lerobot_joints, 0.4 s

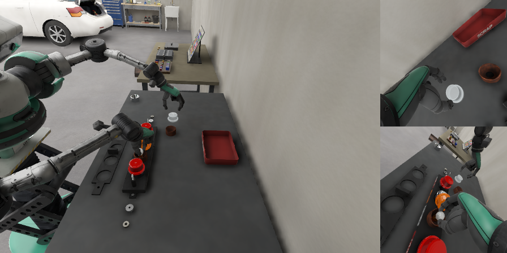R joints 98 40 -87 92 108 -59 -35, 532 -42 70, 1 1 -100, 15 99 1, 15, tips 14 32 124, 25 64 126, 6 60 125, -10 43 56, -22 42 51. L joints 119 55 -114 89 78 -51 41, 642 289 76, 0 0 -100, -100 0 0, 54, tips 15 -12 124, 24 -81 125, 6 -81 125, -10 -41 66, -22 -39 60. Torso joints 199. Base. Camera 690 -605 596, 5 81 -58, 100 -2 5
{"right_j1.pos": 98.4, "right_j2.pos": 40.5, "right_j3.pos": -87.3, "right_j4.pos": 92.4, "right_j5.pos": 108.3, "right_j6.pos": -59.2, "right_j7.pos": -34.7, "right_grip.pos": 15, "right_thumb_x.pos": 13.8, "right_thumb_y.pos": 32.3, "right_thumb_z.pos": 123.8, "right_index_x.pos": 24.6, "right_index_y.pos": 63.9, "right_index_z.pos": 125.5, "right_middle_x.pos": 5.5, "right_middle_y.pos": 60.4, "right_middle_z.pos": 124.9, "right_ring_x.pos": -10.3, "right_ring_y.pos": 43.0, "right_ring_z.pos": 55.5, "right_little_x.pos": -22.2, "right_little_y.pos": 41.8, "right_little_z.pos": 50.6, "left_j1.pos": 119.4, "left_j2.pos": 55.2, "left_j3.pos": -114.5, "left_j4.pos": 89.2, "left_j5.pos": 77.5, "left_j6.pos": -51.2, "left_j7.pos": 40.6, "left_grip.pos": 56, "left_thumb_x.pos": 15.2, "left_thumb_y.pos": -12.4, "left_thumb_z.pos": 124.2, "left_index_x.pos": 23.6, "left_index_y.pos": -81.4, "left_index_z.pos": 125.0, "left_middle_x.pos": 6.0, "left_middle_y.pos": -81.5, "left_middle_z.pos": 125.1, "left_ring_x.pos": -9.7, "left_ring_y.pos": -40.7, "left_ring_z.pos": 66.2, "left_little_x.pos": -21.6, "left_little_y.pos": -39.4, "left_little_z.pos": 59.6, "t1.pos": 199.0, "forward.pos": 0.0, "left.pos": 0.0, "turn_left.pos": 0.0}

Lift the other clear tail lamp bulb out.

{"right_j1.pos": 101.4, "right_j2.pos": 40.3, "right_j3.pos": -85.4, "right_j4.pos": 91.9, "right_j5.pos": 110.3, "right_j6.pos": -63.0, "right_j7.pos": -33.4, "right_grip.pos": 0, "right_thumb_x.pos": 17.1, "right_thumb_y.pos": 51.6, "right_thumb_z.pos": 116.7, "right_index_x.pos": 22.0, "right_index_y.pos": 50.6, "right_index_z.pos": 121.2, "right_middle_x.pos": 5.5, "right_middle_y.pos": 53.4, "right_middle_z.pos": 122.5, "right_ring_x.pos": -10.5, "right_ring_y.pos": 43.5, "right_ring_z.pos": 55.9, "right_little_x.pos": -21.9, "right_little_y.pos": 41.7, "right_little_z.pos": 50.3, "left_j1.pos": 122.2, "left_j2.pos": 53.6, "left_j3.pos": -113.5, "left_j4.pos": 92.7, "left_j5.pos": 77.3, "left_j6.pos": -55.5, "left_j7.pos": 44.9, "left_grip.pos": 65, "left_thumb_x.pos": 15.2, "left_thumb_y.pos": -7.4, "left_thumb_z.pos": 124.2, "left_index_x.pos": 23.6, "left_index_y.pos": -85.4, "left_index_z.pos": 125.0, "left_middle_x.pos": 6.0, "left_middle_y.pos": -85.5, "left_middle_z.pos": 125.1, "left_ring_x.pos": -9.7, "left_ring_y.pos": -40.7, "left_ring_z.pos": 65.7, "left_little_x.pos": -21.4, "left_little_y.pos": -39.5, "left_little_z.pos": 59.3, "t1.pos": 202.3, "forward.pos": 0.1, "left.pos": 0.1, "turn_left.pos": 0.0}
